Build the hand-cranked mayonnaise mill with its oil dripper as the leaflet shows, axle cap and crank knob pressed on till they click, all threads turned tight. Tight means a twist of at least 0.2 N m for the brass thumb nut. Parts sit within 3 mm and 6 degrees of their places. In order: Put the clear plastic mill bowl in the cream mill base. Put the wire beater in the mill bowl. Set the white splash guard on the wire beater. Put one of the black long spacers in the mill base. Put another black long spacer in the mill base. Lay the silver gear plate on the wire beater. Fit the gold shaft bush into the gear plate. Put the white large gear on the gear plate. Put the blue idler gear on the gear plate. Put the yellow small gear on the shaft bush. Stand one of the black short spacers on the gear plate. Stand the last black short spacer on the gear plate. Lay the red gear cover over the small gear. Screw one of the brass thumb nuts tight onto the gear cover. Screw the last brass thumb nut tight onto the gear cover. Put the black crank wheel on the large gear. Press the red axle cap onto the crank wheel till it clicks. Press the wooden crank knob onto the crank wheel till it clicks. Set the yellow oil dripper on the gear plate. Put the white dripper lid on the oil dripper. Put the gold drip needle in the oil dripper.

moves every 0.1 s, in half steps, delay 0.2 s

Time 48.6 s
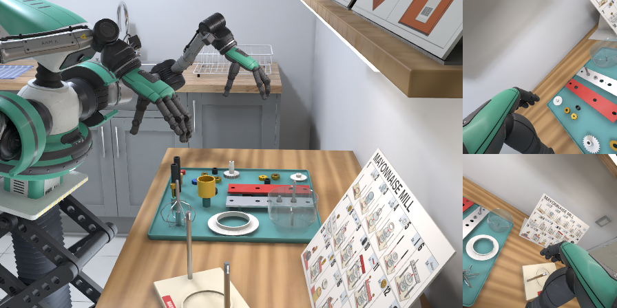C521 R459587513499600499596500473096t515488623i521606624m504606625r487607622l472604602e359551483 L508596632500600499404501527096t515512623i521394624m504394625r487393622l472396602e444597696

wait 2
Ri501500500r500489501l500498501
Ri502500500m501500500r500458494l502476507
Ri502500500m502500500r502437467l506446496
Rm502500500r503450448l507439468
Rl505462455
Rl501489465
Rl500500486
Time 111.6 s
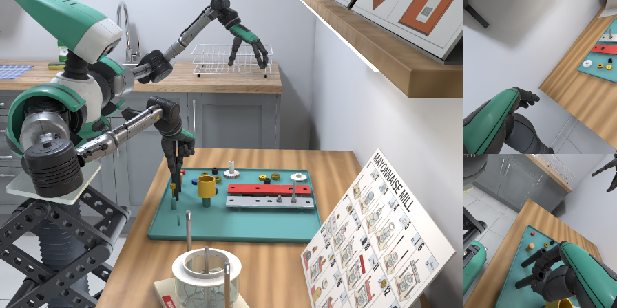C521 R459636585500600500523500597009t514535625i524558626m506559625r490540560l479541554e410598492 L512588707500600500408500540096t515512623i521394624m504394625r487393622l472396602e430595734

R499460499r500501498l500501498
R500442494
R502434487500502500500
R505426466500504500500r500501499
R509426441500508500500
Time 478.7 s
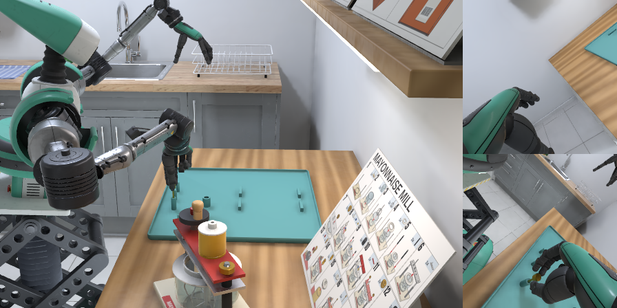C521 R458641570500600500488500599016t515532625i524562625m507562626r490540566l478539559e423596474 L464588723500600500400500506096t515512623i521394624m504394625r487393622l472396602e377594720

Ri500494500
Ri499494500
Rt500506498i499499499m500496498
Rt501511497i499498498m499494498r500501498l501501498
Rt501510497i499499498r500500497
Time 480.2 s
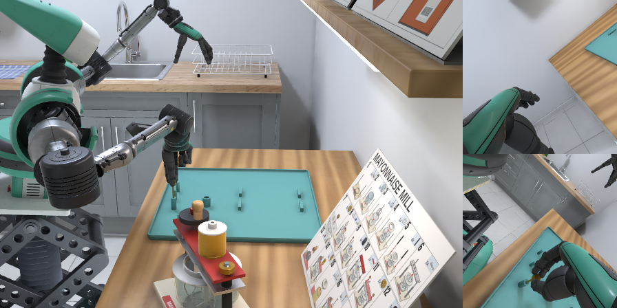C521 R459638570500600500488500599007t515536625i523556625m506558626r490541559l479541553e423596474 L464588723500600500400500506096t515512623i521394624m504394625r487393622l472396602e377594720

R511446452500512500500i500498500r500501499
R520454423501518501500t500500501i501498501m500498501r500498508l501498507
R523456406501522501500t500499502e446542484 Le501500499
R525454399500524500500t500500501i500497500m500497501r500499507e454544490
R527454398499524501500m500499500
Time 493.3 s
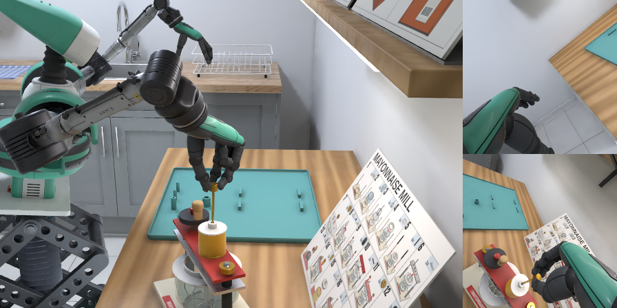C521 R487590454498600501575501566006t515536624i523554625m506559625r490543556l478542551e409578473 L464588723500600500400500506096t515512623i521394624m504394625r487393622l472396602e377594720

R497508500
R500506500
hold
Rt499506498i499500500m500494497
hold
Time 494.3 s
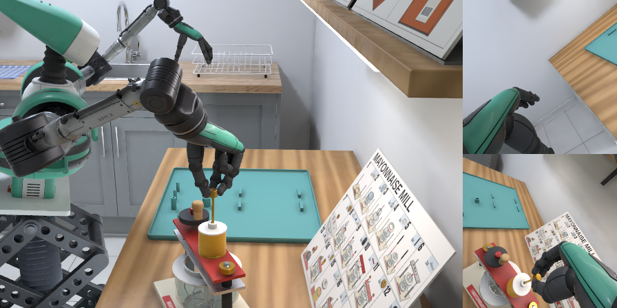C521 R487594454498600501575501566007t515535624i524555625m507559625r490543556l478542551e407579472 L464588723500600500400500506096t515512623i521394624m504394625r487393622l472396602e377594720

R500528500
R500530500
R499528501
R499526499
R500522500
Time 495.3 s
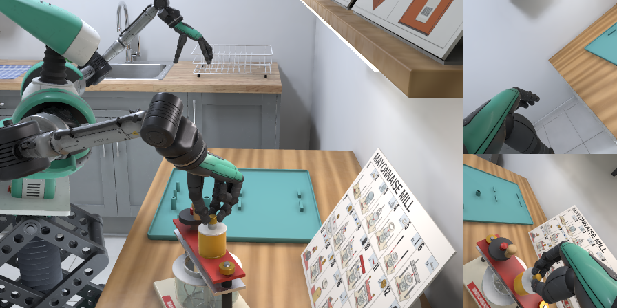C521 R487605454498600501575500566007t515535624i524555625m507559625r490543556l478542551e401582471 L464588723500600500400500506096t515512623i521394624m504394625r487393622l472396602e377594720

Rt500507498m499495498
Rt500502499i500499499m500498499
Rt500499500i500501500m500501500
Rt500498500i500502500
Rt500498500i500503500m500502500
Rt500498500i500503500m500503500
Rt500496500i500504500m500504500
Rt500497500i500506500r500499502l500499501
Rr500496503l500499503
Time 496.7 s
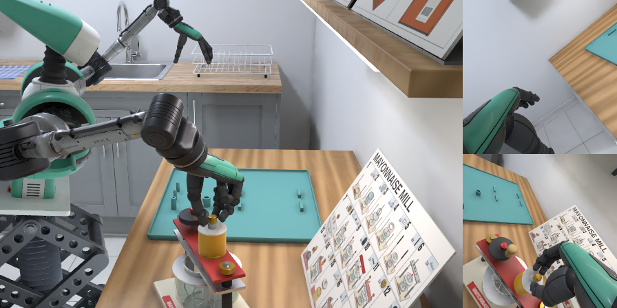C521 R487606454498600501575501566019t515530624i524564625m506564625r490541560l478540554e401582471 L464588723500600500400500506096t515512623i521394624m504394625r487393622l472396602e377594720

Rr500500502l500500502
R500498500t500496500i500503500m500504500
R500484500t500490500i500509500m500509500r500499501l501500501
R497468503i500509500m500509500r500499501
R481460517
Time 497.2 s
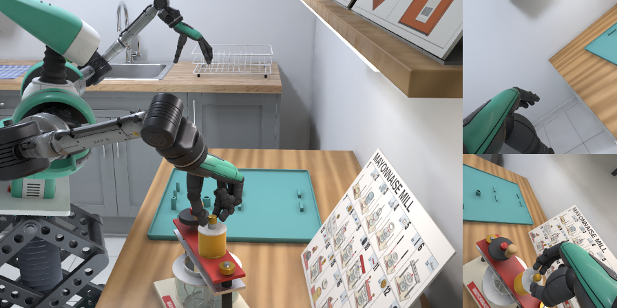C521 R487605454498600501575501566024t515528624i524566625m506566625r490541565l478540559e401582471 L464588723500600500400500506096t515512623i521394624m504394625r487393622l472396602e377594720

R461460535l500499500
R443468554
R431478564
R431486564501500501500
R440490556
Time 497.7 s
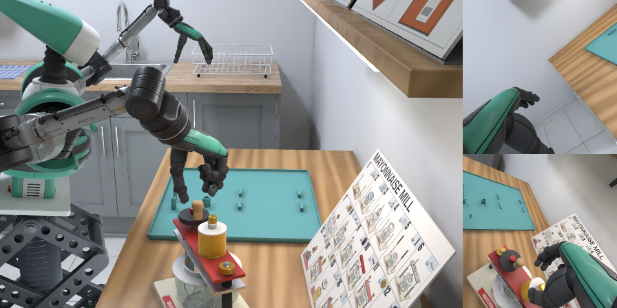C521 R478597462498600501575501566039t515520624i524574625m506574625r490540566l478539559e394579471 L464588723500600500400500506096t515512623i521394624m504394625r487393622l472396602e377594720

R457492542
R472494528
R484498515
hold
hold
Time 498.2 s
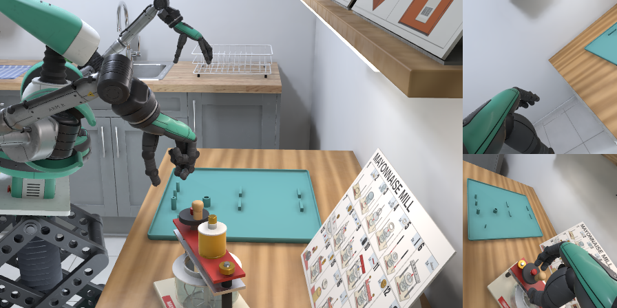C521 R467595473498600501575501566039t515520624i524574625m506574625r490540566l478539559e378578473 L464588723500600500400500506096t515512623i521394624m504394625r487393622l472396602e377594720

hold
hold
R500498500
hold
hold
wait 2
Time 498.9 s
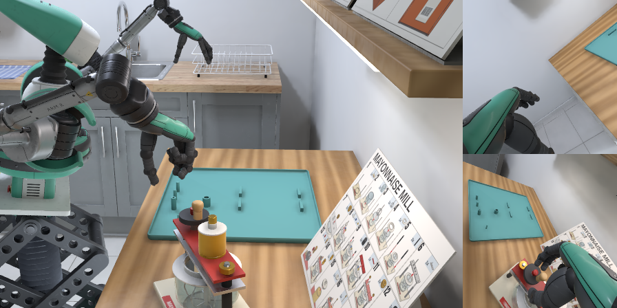C521 R466594473498600501575501566039t515520624i524574625m506574625r490540566l478539559e377578474 L464588723500600500400500506096t515512623i521394624m504394625r487393622l472396602e377594720

hold
hold
hold
hold
hold
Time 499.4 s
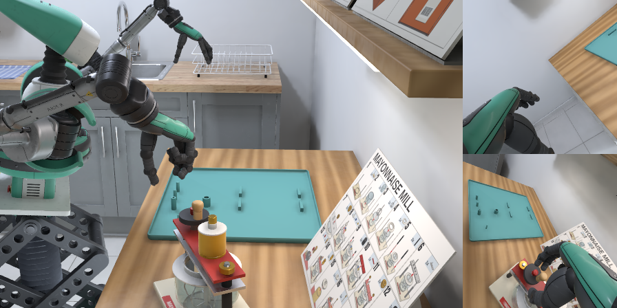C521 R466595473498600501575501566039t515520624i524574625m506574625r490540566l478539559e377578474 L464588723500600500400500506096t515512623i521394624m504394625r487393622l472396602e377594720

hold
hold
hold
hold
hold
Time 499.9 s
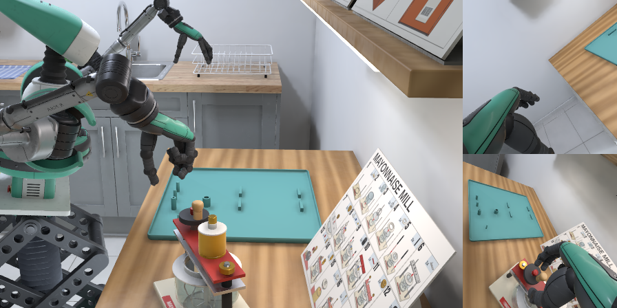C521 R466595473498600501575501566039t515520624i524574625m506574625r490540566l478539559e377578474 L464588723500600500400500506096t515512623i521394624m504394625r487393622l472396602e377594720

done
